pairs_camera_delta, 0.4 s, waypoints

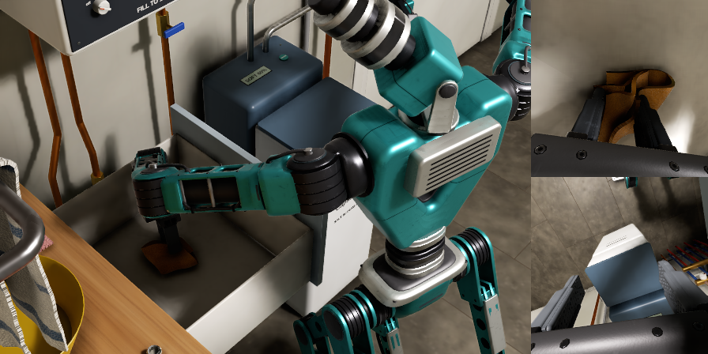R 258 -277 1723, -1 71 71, -84 38 -38, 94. L -217 152 1803, 15 88 46, 43 36 -83, 38. Camera 2041, 0 -71 -71

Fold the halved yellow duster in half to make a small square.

R: position x=+0 y=+0 z=+0 | L: position x=+1 y=+0 z=+2 rotation rx=-0.2 ry=+0.0 rz=-0.2 grip=-7
